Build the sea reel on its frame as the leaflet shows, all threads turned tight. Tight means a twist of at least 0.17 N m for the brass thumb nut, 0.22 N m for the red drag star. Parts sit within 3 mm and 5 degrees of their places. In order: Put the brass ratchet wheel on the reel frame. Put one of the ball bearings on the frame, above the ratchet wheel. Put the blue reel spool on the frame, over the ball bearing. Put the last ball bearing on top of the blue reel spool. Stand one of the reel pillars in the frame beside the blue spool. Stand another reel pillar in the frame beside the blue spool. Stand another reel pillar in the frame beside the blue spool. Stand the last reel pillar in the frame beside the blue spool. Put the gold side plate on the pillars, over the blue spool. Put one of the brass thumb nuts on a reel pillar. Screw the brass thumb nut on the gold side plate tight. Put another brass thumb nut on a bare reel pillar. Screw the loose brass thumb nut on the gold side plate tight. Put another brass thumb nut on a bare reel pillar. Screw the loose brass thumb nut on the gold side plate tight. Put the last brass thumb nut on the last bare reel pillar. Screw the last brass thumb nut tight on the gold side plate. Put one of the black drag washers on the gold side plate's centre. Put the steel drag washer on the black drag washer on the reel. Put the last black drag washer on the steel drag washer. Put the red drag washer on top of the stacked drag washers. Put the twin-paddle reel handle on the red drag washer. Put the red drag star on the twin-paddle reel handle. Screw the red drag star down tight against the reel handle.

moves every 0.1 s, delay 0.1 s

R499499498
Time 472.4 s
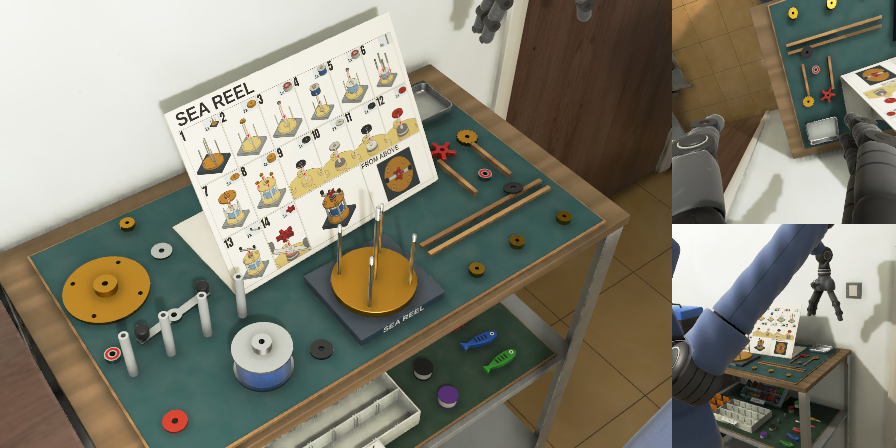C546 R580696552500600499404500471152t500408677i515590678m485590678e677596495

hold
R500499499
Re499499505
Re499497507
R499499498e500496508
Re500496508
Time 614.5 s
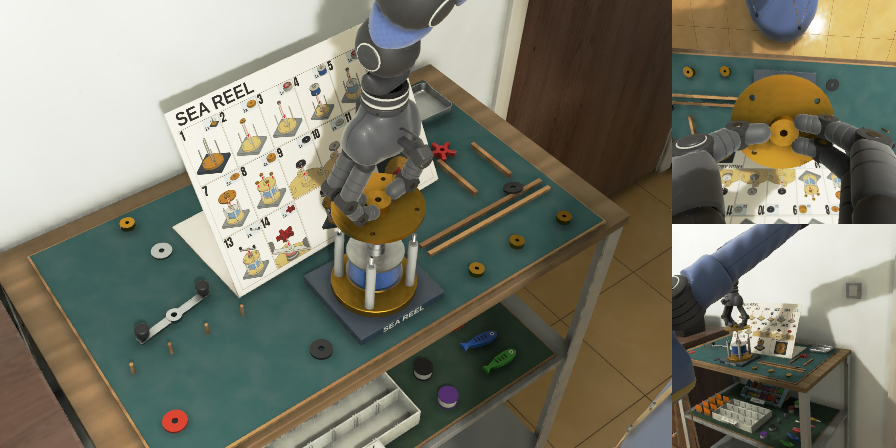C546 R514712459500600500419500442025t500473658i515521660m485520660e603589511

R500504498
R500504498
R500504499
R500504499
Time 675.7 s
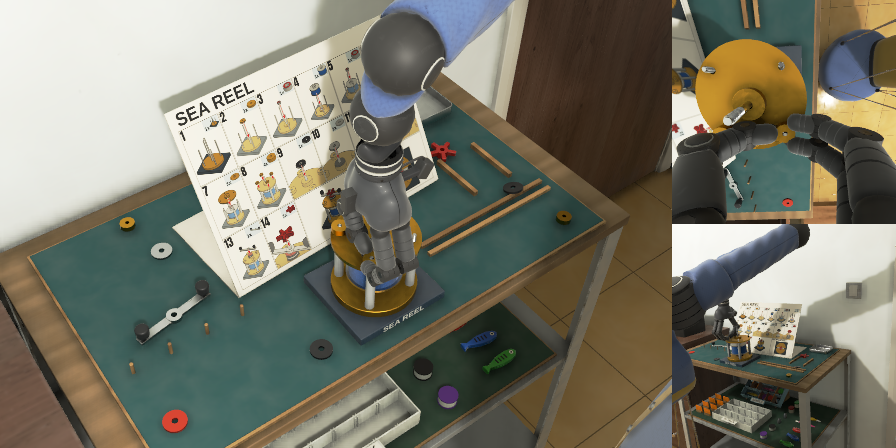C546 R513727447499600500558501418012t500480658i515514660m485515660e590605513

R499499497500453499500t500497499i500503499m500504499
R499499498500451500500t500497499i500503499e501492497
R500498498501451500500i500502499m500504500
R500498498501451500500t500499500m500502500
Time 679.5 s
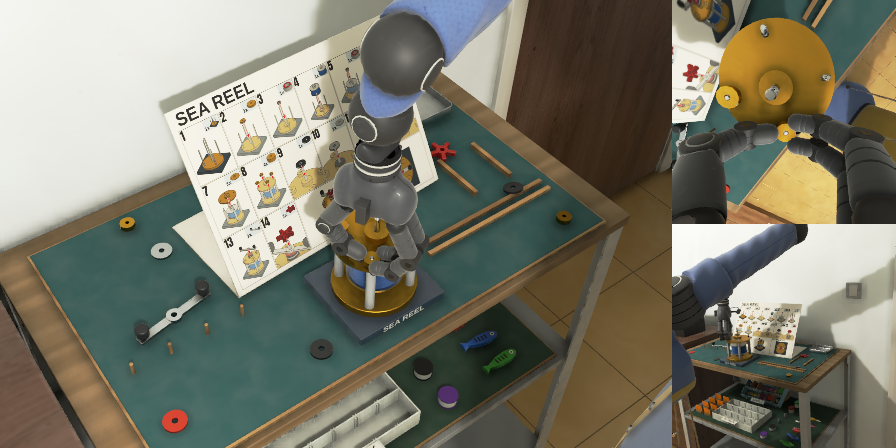C546 R512727446499600500587501451010t500482658i515514660m485515660e589602512

R501499498500529499500
R501499497500527500500e500505502
R500499496500517500500i500491493m500484491
R500499496500507499500
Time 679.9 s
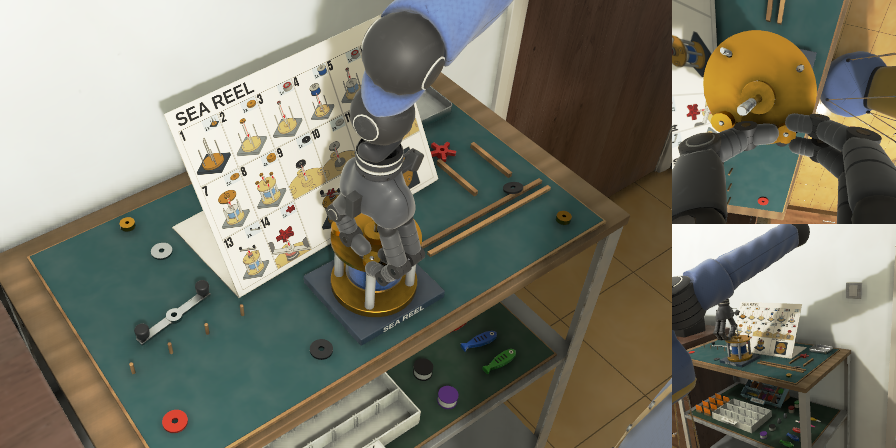C546 R513727447499600500567501425009t500482658i515511659m485517660e590604513

hold
hold
R499498496t500511494i500495496m500488494
R499497496500498500500t500504498i500498498m500495498
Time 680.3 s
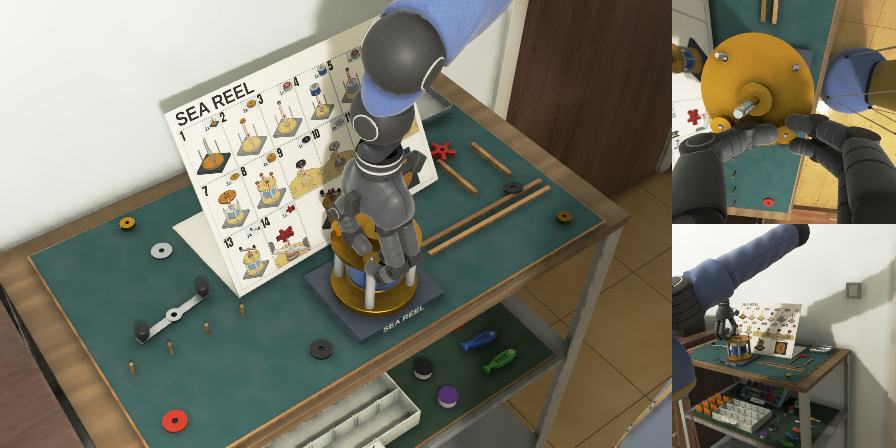C546 R513727447500600500565500424009t500482658i515510659m485517660e590604513

R499497496500485500500t500499500i500501500m500501500
R499497495501471499500t500498500i500502500m500501500
R498498495501463499500t500497500i500504500m500503500e496493495
R498499495501461500500t500497500i500505500m500504500e498493496
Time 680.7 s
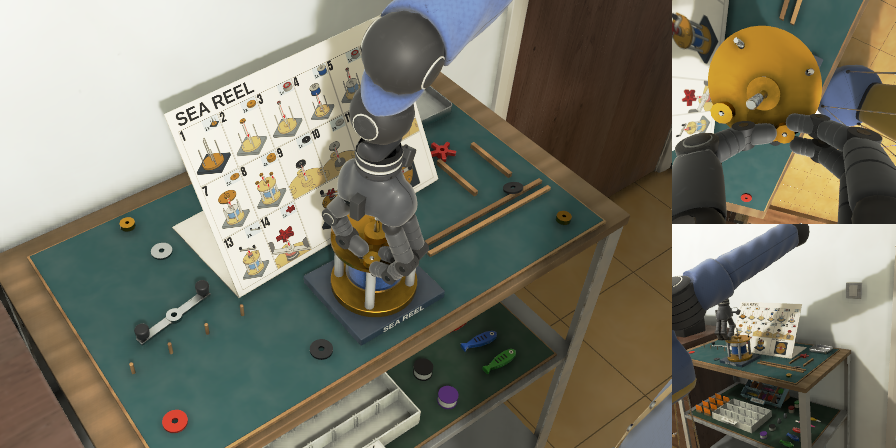C546 R513727447500600500587500451015t500478658i515513660m485519660e589602512

R499499496501460500500t500497500i500509500m500503500e499494497
R499499497500463500500i500509500e500495497
R499499498500477500500t500500501
Rt500501500i500502500
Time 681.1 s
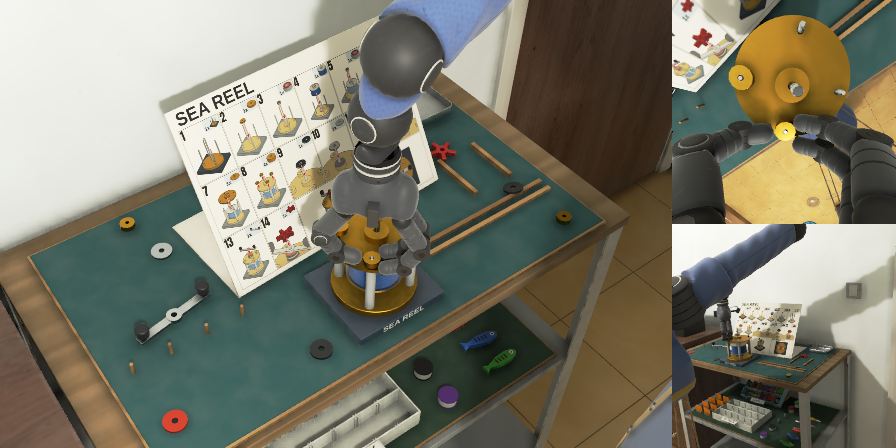C546 R512727446500600500600500497023t500476658i515522660m485522660e588600511

Rt500501500i500499500
hold
Rt500505500i500496500m500496500
Ri500495500m500495500
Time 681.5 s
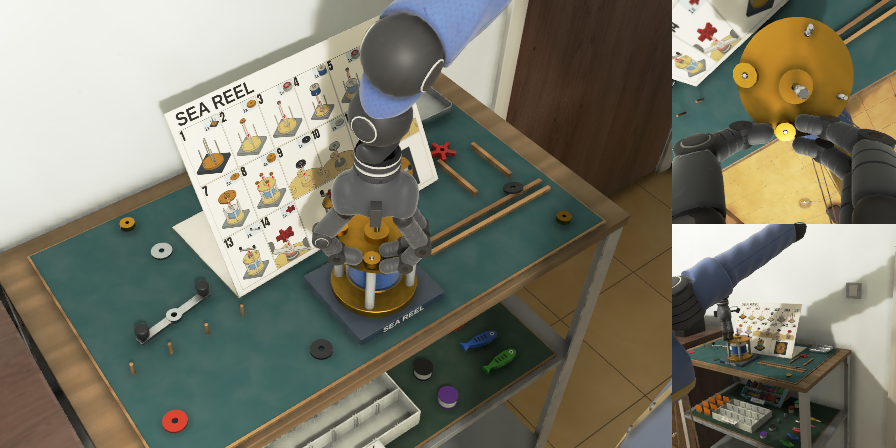C546 R512727446500600500600500499022t500477658i515522660m485521660e589599511

Rm500495500
Rt500498500i500495500m500495500
R501500499i500501500m500495500
Ri500501500m500495500
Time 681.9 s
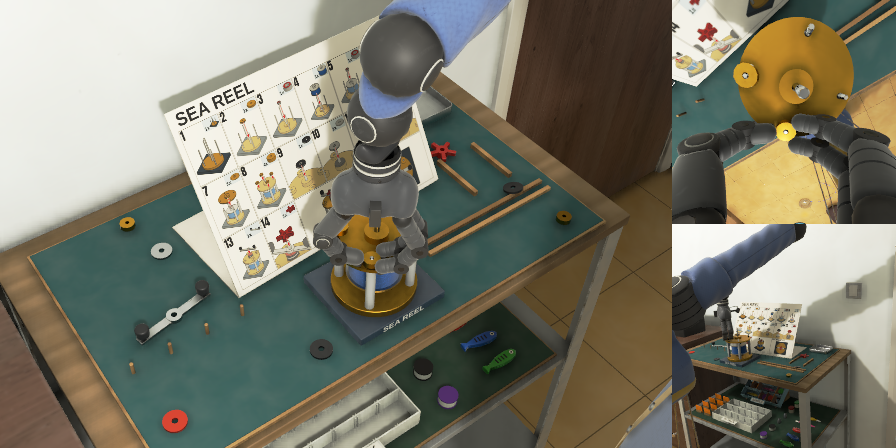C546 R512727446500600500600500499015t500479659i515518660m485516660e589599510

Rt500504499i500498499m500498499
Rt500509496i500493497m500496497
Rt500512495i500491496m500494496
Rt500508496i500494497m500495497
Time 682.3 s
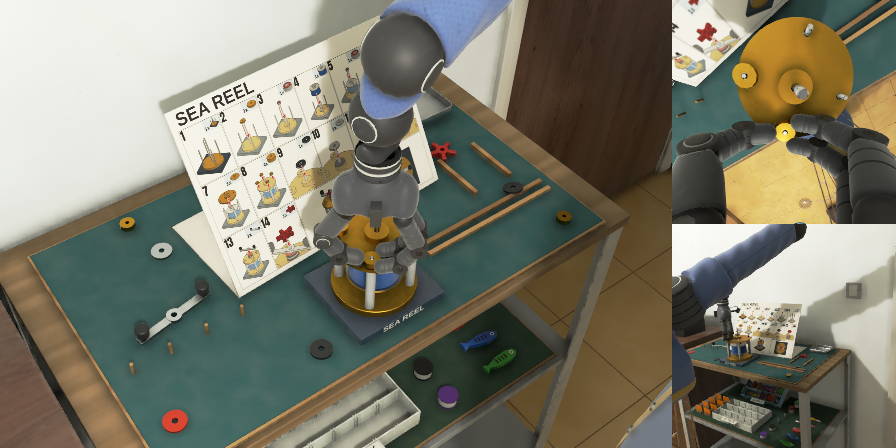C546 R512727446500600500600500499012t500481658i515516659m485514660e589600511

Rt500509496i500493497m500494497
Rt500510495i500491496m500492496
R500499498500501500500t500511494i500490495m500491495
R500499498500508500500t500513492i500489494m500490494
R500499498500515500500t500514492i500488494m500489494
R500498498500519500500
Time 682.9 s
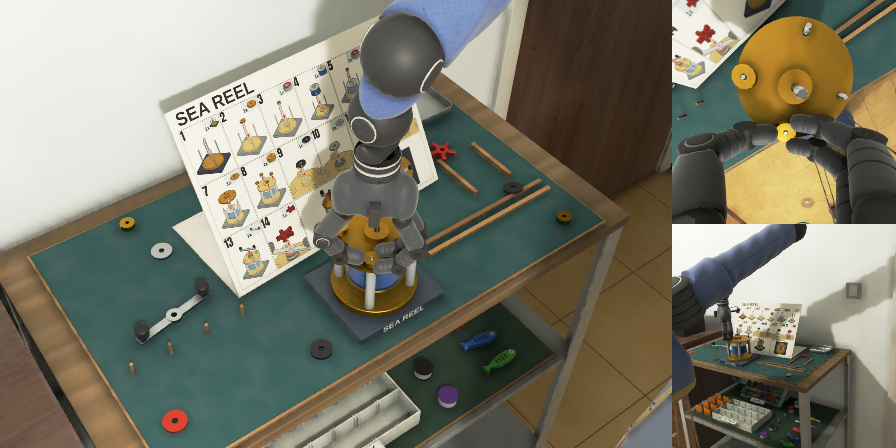C546 R512727446500600500600500491010t500481657i515515659m485513659e589601511

R501498499500520500500t500515492i500487494m500487494
R501498498500520500500
R501499498500520500500e500503501
R500499498500521499500
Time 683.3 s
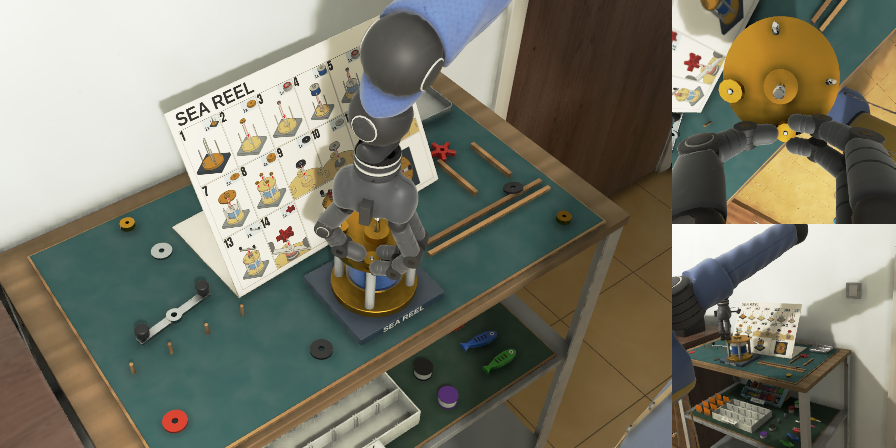C546 R512727446499600500593501463009t500482658i515513660m485514660e589602512

R500499497500520499500
R500499497500513499500m500484491
R500499499500495500500
hold
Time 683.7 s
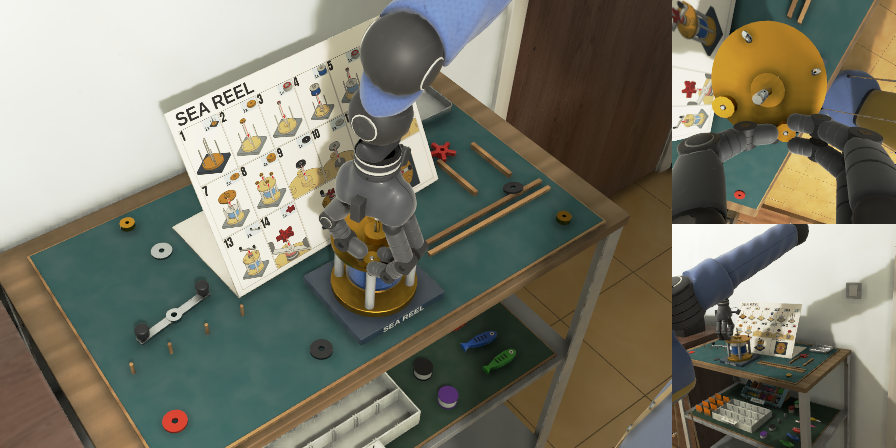C546 R512727446499600500583500445010t500482658i515513660m485515660e589603512

hold
hold
hold
R500499498500509499500
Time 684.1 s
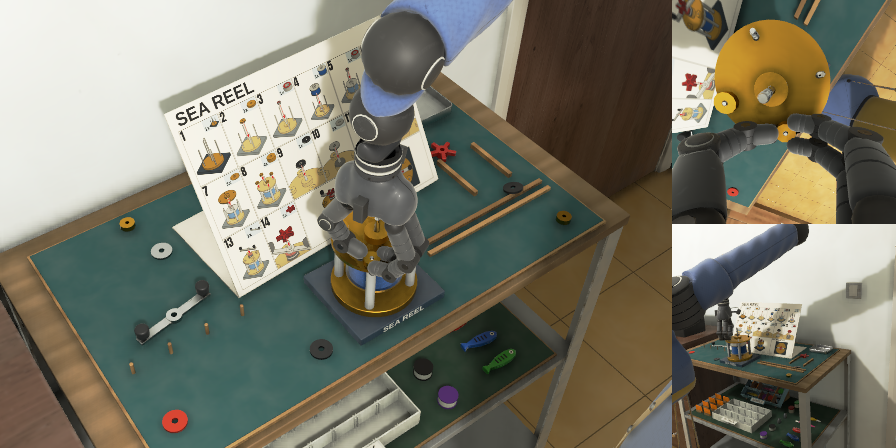C546 R512727446499600500588501452009t500482658i515513660m485515660e590603513

R500499498500515499500
R500499498500511500500
R500499498500505500500
hold
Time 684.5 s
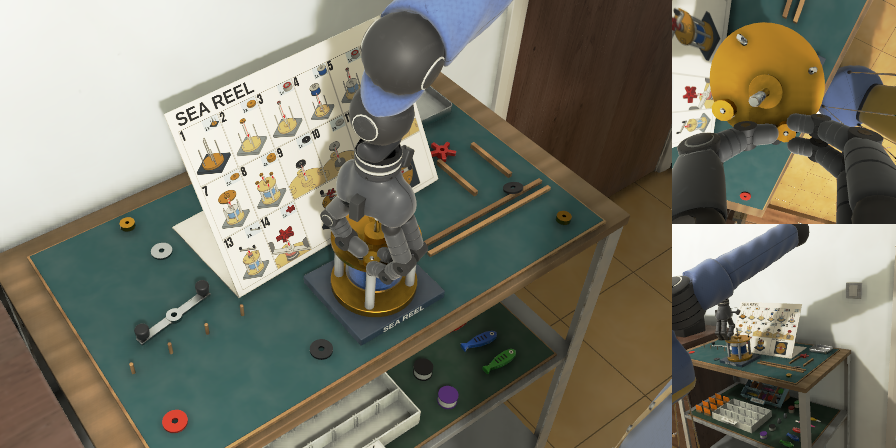C546 R512727447499600500580501441010t500482658i515513660m485515660e590604513

hold
Rt500508497i500495497m500491496
R500498498t500500501i500499500m500499500
Rt500498500i500502500m500501500
R500497498t500497500i500503500m500502500
R499491498t500497499i500504499m500503499
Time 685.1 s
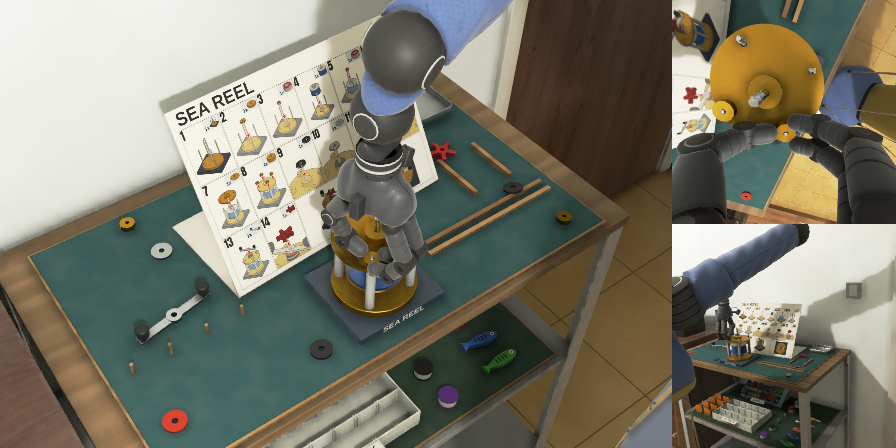C546 R512727447499600500580501440013t500480658i515513661m485518661e590604513

R499483497500501499500t500492501i500512499m500507499e503488496
R502468497t500493500i500515497m500510498
R506460498501500499500i500512499m500507500e515474494
R514461501501499499500t500499500i500505500m500503500e524464491
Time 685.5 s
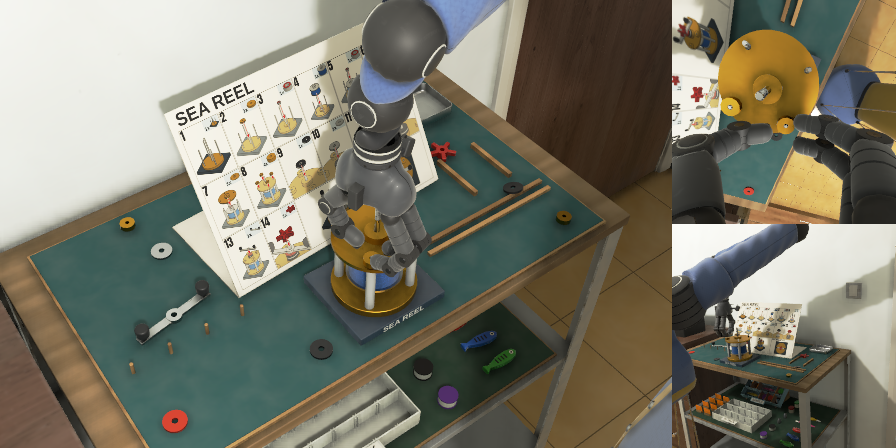C546 R513718446500600500580500439030t500473658i515525660m485526660e594595511

R523468502500498499500i500500501e532464493
R535480504500496499500e538479503
R544494506500495499500i500498500e541496512
R547506510500495499500e542506517
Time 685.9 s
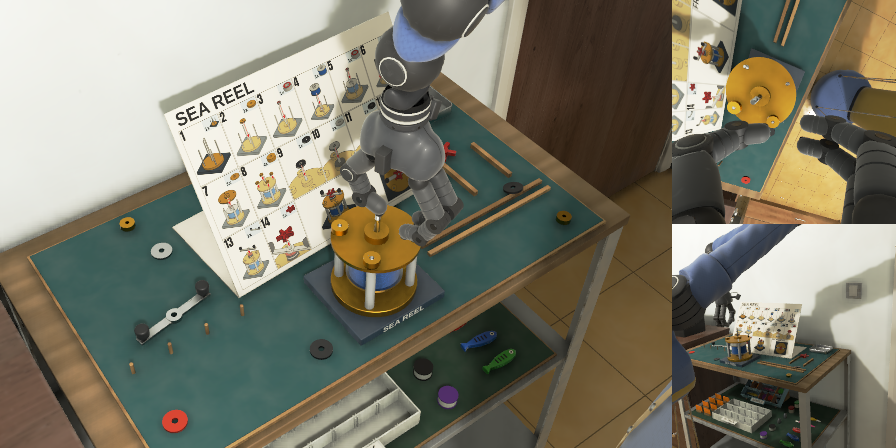C546 R525707448500600501582500443032t500472658i515528660m485527660e609585511

R547512514500496499500e543511518
R545516518500496499500e545516519
R543518521500495499500e546520519
R540519524500495499500e547522518
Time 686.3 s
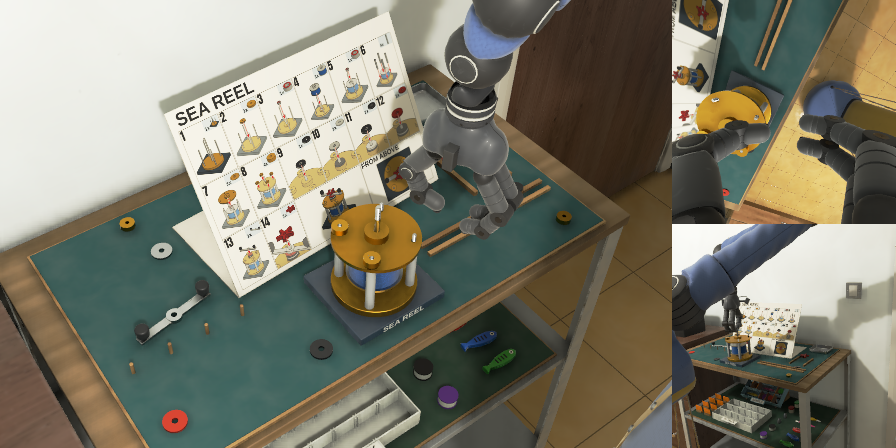C546 R545713455500600500586500449032t500472658i515527660m485527660e628591518

R539520526500495499500e548523516
R538521527501495499500e549525515
R537521527501495500500e550527512
R535521529501496500500e550527509
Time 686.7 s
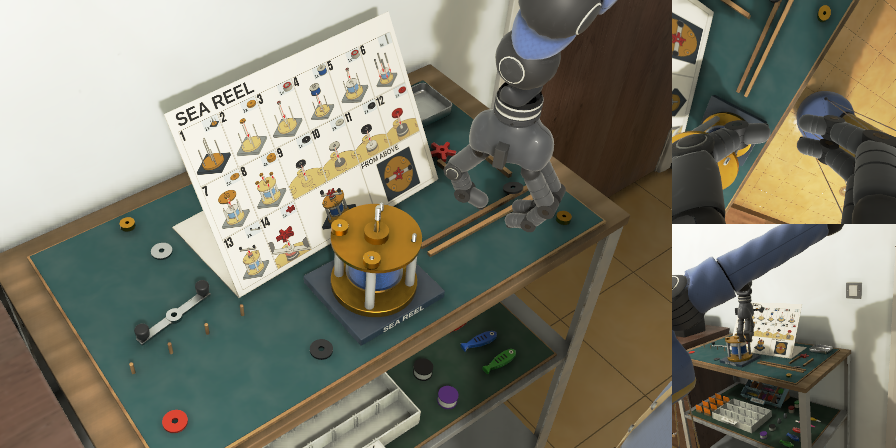C546 R562722467500600500589499455032t500472658i515527660m485527660e649601523

R536522530501496499500e551528507
R535522530501496499500e551529505
R534522529501495500500e551530502
R534523529501495500500e551530499
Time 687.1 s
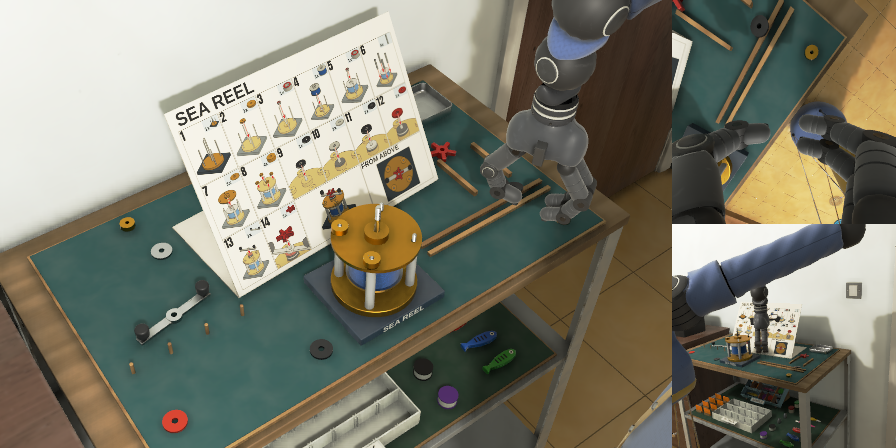C546 R577732480500600499592500461032t500472658i515527660m485527660e671613525

R534524528501496499500
R530523526501497499500
R525520521501497500500
R518518515501497500500
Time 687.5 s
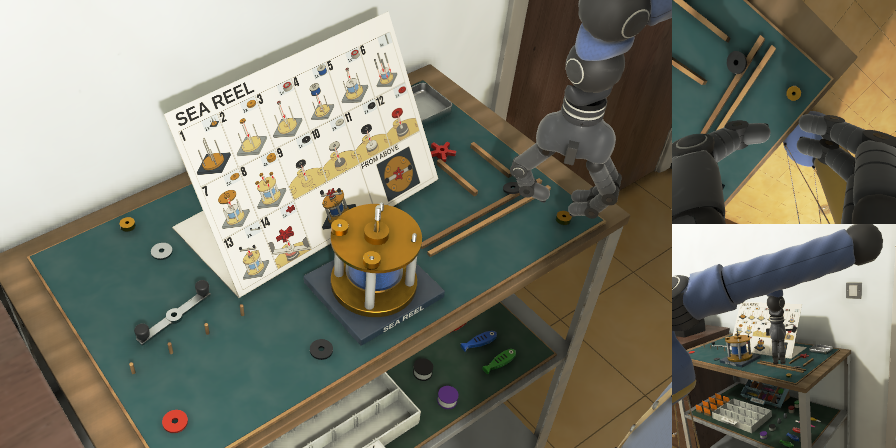C546 R591742492500600499594499467032t500472658i515527660m485527660e689625524

R512516510
R505512504
R501508500
R500505498
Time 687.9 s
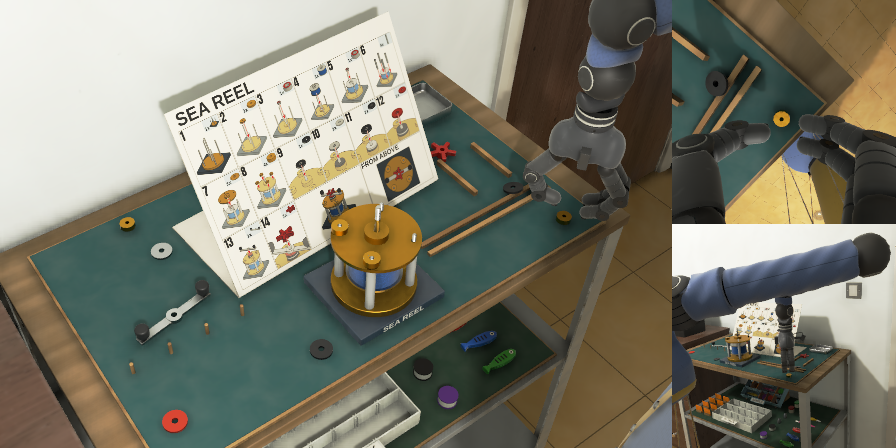C546 R595749496500600500595500469032t500472658i515527660m485527660e692630523

R500503498
hold
hold
hold
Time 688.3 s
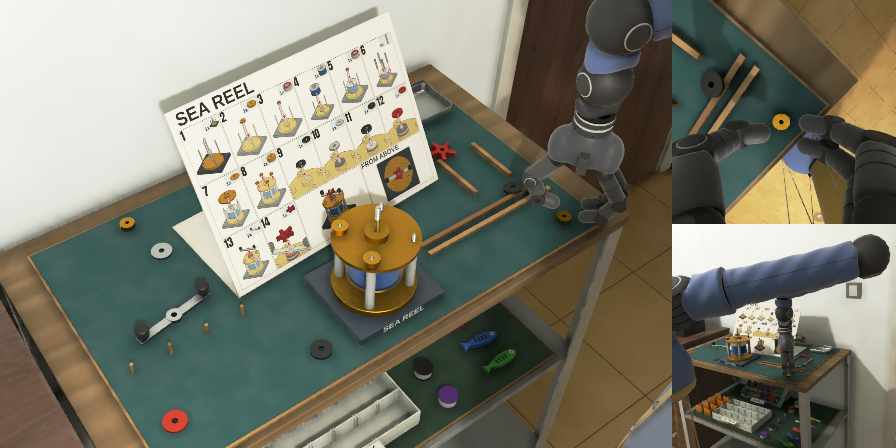C546 R595751496500600500595500469032t500472658i515527660m485527660e692630523

hold
hold
hold
R499498499
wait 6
R500500498
R499502499
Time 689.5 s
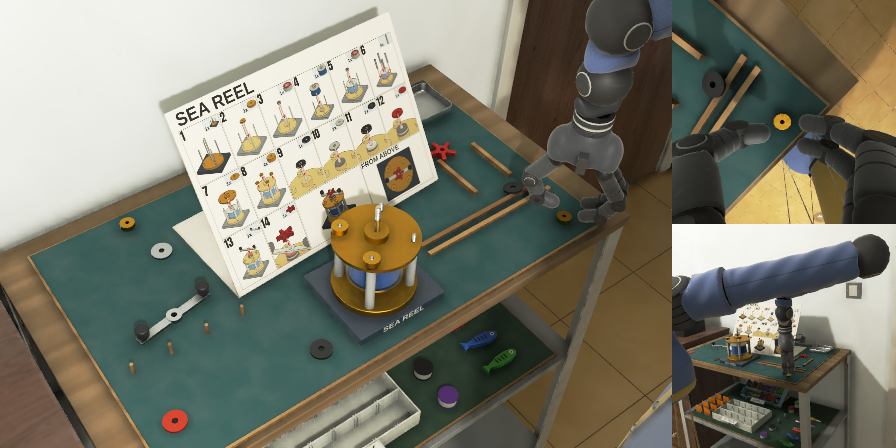C546 R595751496500600500595500469032t500472658i515527660m485527660e692630524

R499504500
R499504500
R499504500
R499504500
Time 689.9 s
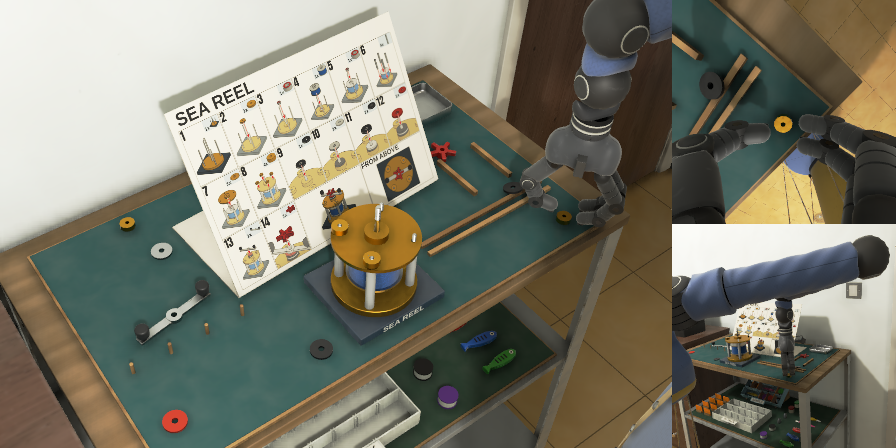C546 R595753497501600500595500469032t500472658i515527660m485527660e691631524

R500504499
R500504499
R500504499
R500504499
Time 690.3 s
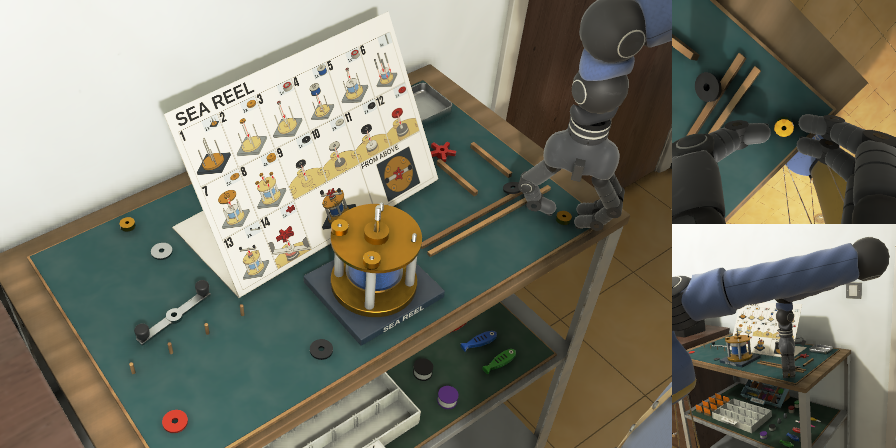C546 R594755497501600500595499469032t500472658i515527660m485527660e690632525

R500505498
R500505498
R500504498
R500502499
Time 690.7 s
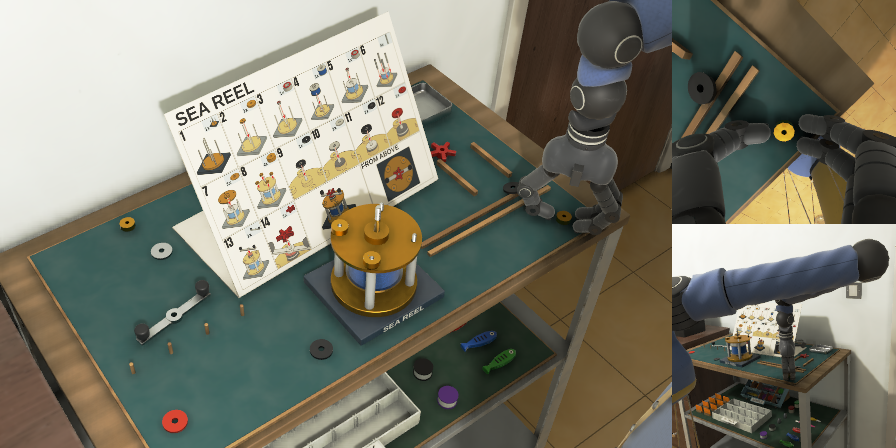C546 R594758497501600500595499469032t500472658i515527660m485527660e690634525

R500498499
hold
hold
R500499498
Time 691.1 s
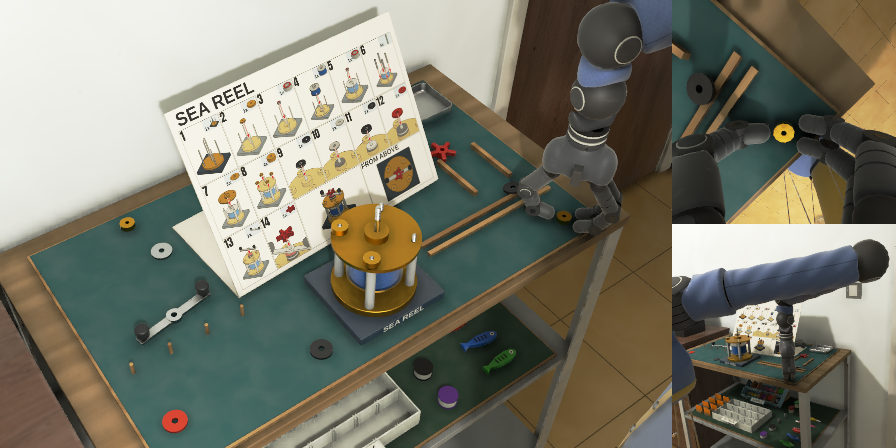C546 R595758497500600500595500469032t500472658i515526660m485527660e690634525

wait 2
Rt500504500i500495500m500495500
hold
Rt500504500
Rt500503500i500495500m500495500
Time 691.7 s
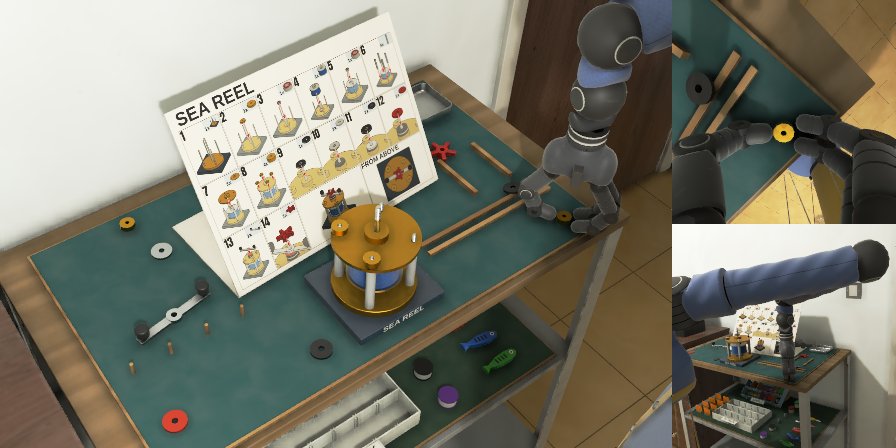C546 R594758497500600500595500469024t500476658i515522660m485522660e690634525

Rm500495500
Rt500503500i500496500
Rt500503500i500495500m500495500
Rt500499500i500499500m500495500
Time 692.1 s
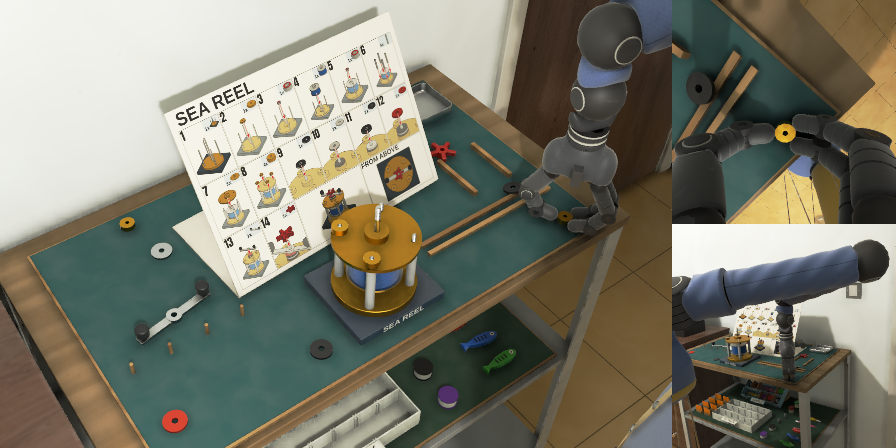C546 R594758497500600500595500469017t500478659i515518660m485517660e690634525

Ri500501500
Rt500501500i500499500m500501500
Rt500504498i500497499m500500499
hold
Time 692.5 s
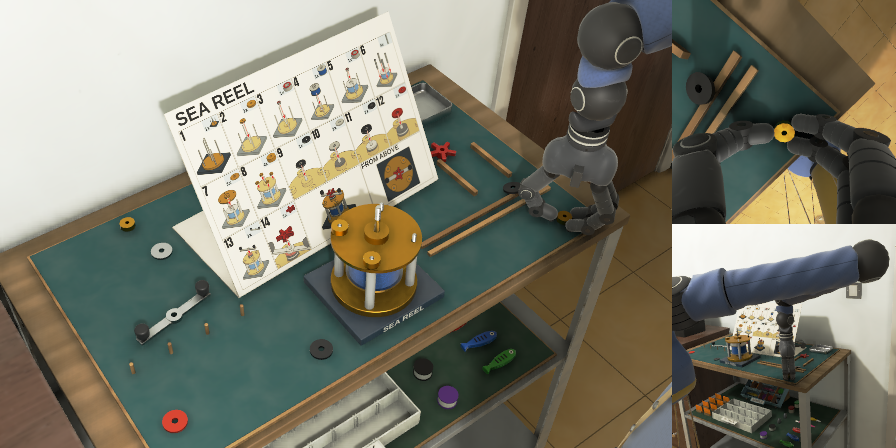C546 R594758497500600500595500469016t500478659i515518660m485516660e690634525

R500497499t500503499
R499491499
R497485497t500503499i500497499m500498499
R490480492500502500500
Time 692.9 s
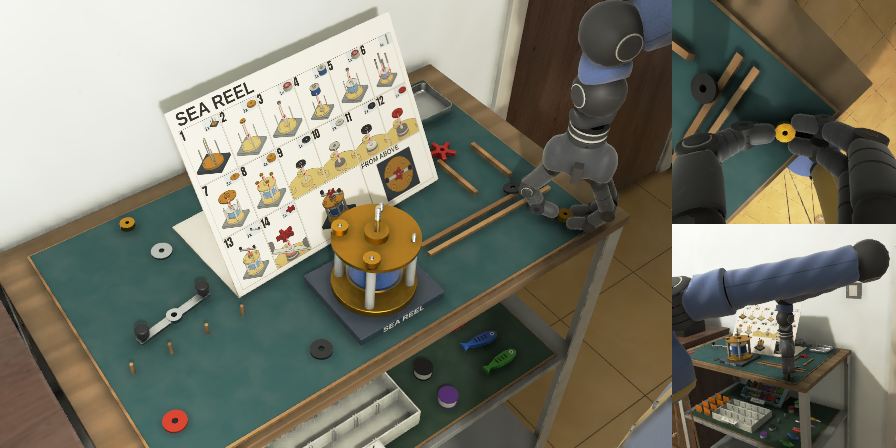C546 R594755497500600500595500469015t500479658i515517660m485516660e690633525

R481476487500505500500i500496499
R469474481500507500500t500504499e466479506
R462473476500509500500i500496498m500497499e455474506
R458474473500510500500e449474505
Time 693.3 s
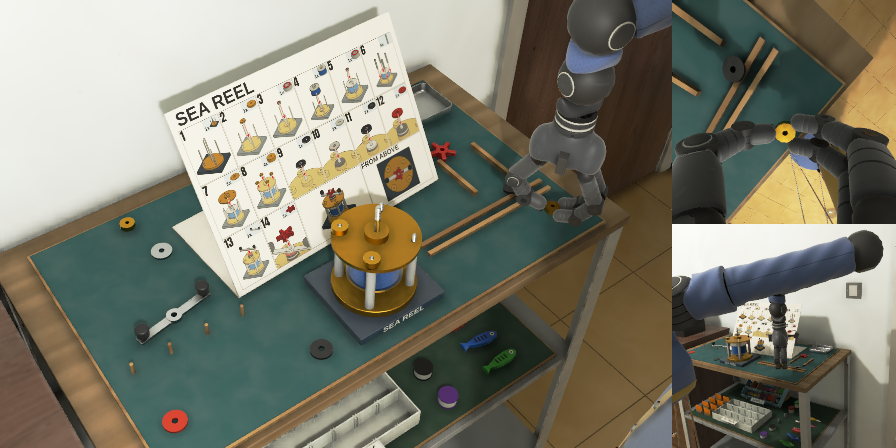C546 R582745490500600500591500459014t500479658i515517660m485516659e675623527

R458475472500511500500t500504498i500495498e449476503
R457476472500511500500m500497499e449478501
R458477472499510500500t500505498e451480498
R457476472499510500500i500495498e452480496
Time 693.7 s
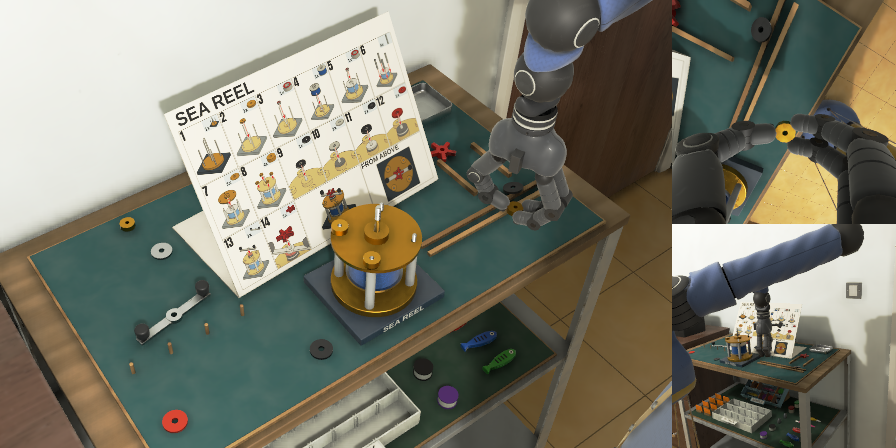C546 R564735478501600501584499445014t500479658i515517660m485515660e651612527

R457476473500510501500e454482494
R457477472500510501500e454483492
R457478472499511501500e455483489
R457479472499511500500
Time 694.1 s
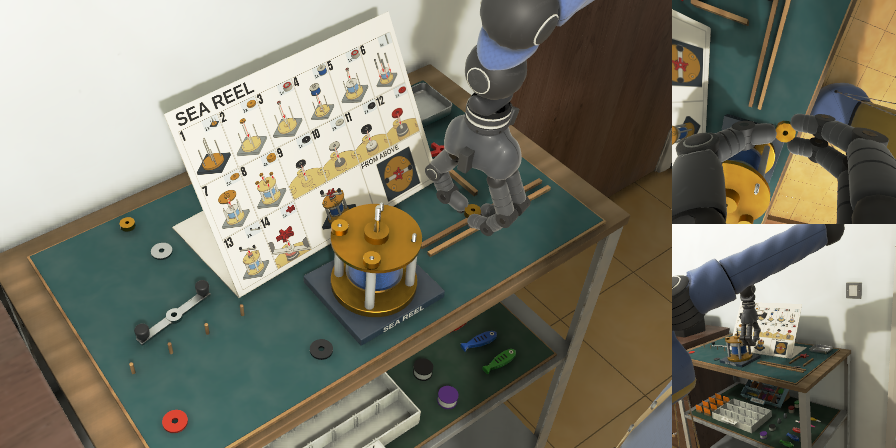C546 R545725467501600500574500433014t500480658i515517660m485515660e629603523

R458480473500510500500
R463484476500509501500
R469488479500508501500e470494490
R477495484500506501500e477497492
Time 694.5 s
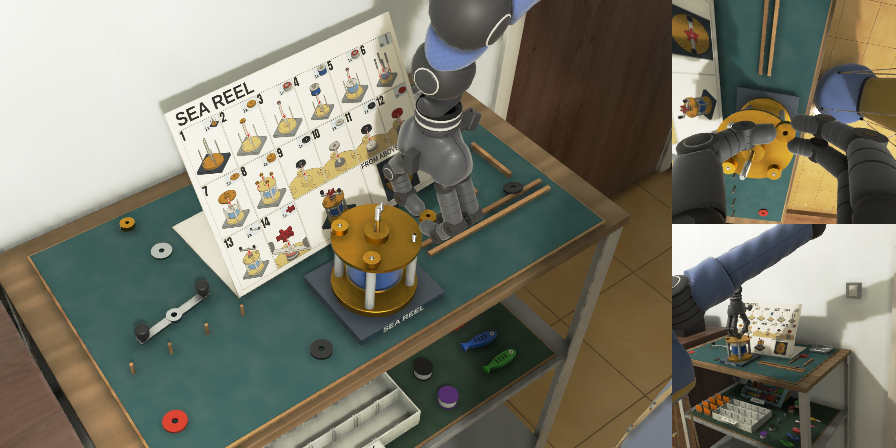C546 R529719457501600500564500423014t500480658i515517660m485515660e610598518

R485502489500503500500
R493507494
R498508498
R500506499500501501500
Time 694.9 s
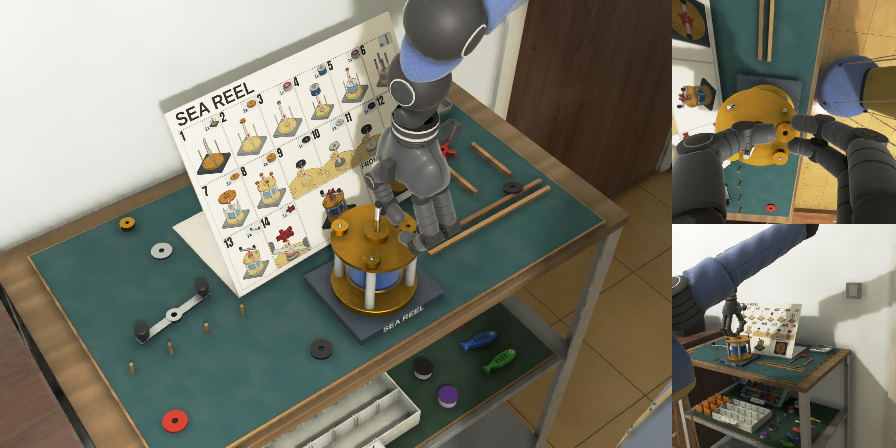C546 R525721455501600500562500421014t500480658i515517660m485515660e604599516

R500503499
hold
R500499498
hold
hold
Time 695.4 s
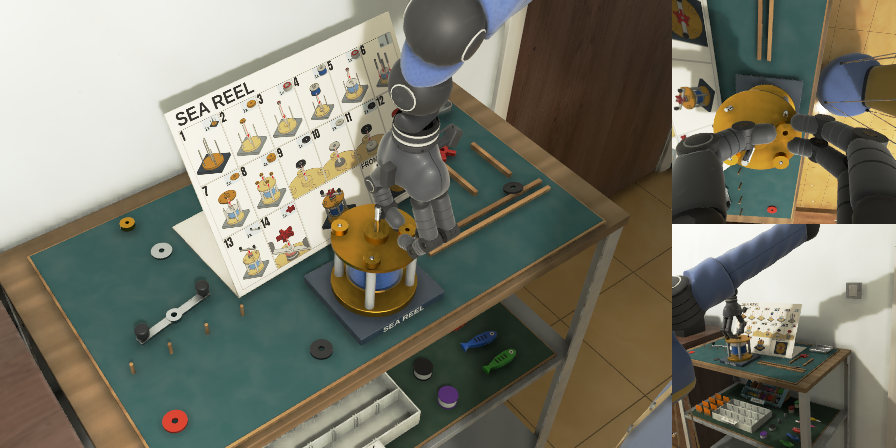C546 R525722455500600500561500421014t500480658i515517660m485515660e604600517

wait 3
R501499498
hold
Ri500494497
R500499499
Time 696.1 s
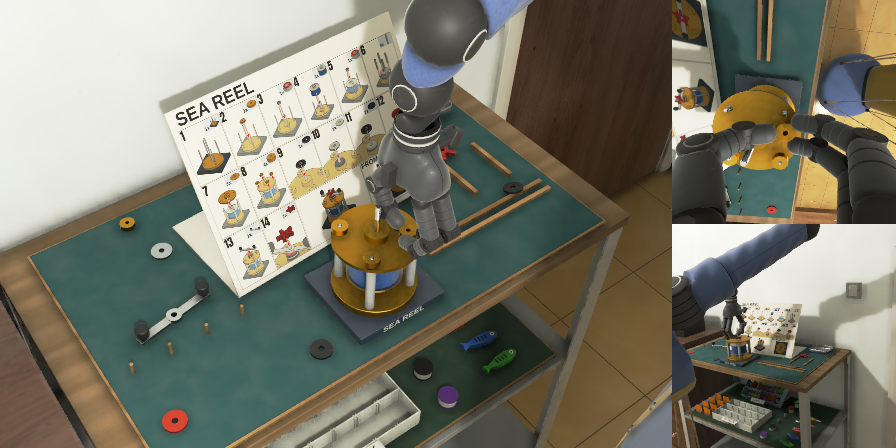C546 R525722455500600500561500421014t500480658i515517660m485515660e605600517

hold
hold
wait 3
R502499500
R504500502
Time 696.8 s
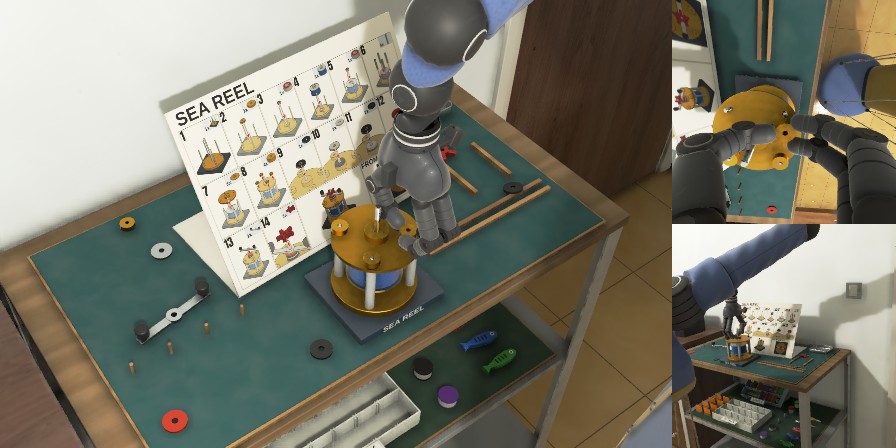C546 R525722455500600500561500421014t500480658i515517660m485515660e605600517

R504501502
R504501502
R504500502
R504500502
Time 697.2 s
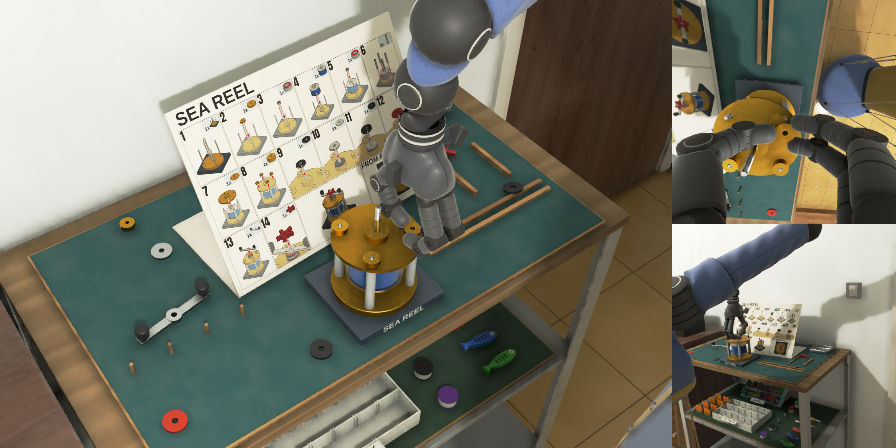C546 R527723457500600500561500421014t500480658i515517660m485515660e607601518

hold
R501501499
R500502499
R500504499
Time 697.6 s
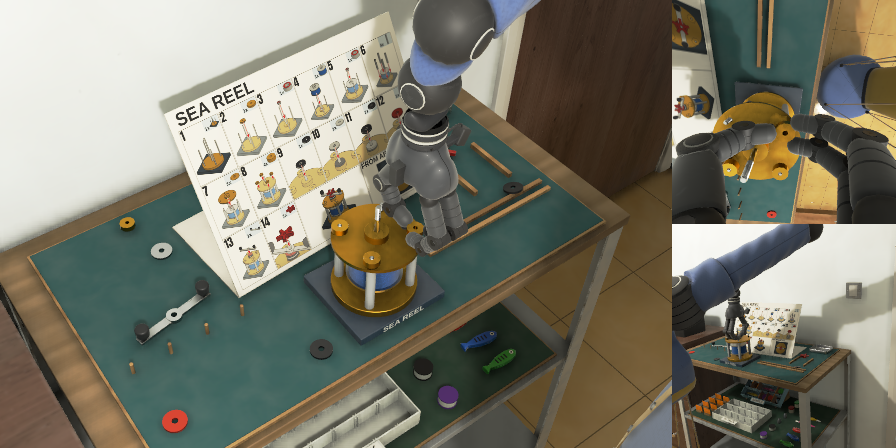C546 R528724457500600500561500421014t500480658i515517660m485515660e608601519

R500504499
R500505498
R500504498
R500504499
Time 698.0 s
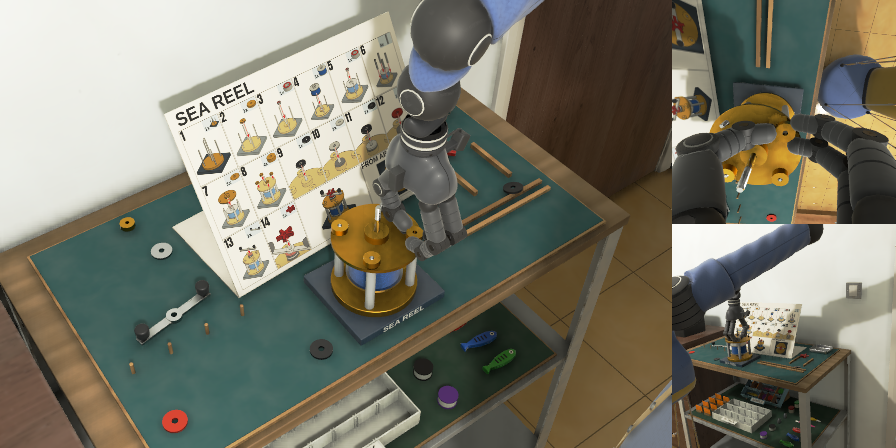C546 R528727457500600500561500421014t500480658i515517660m485515660e607603519

R500503499e501501501
R500498499e503502502
hold
hold
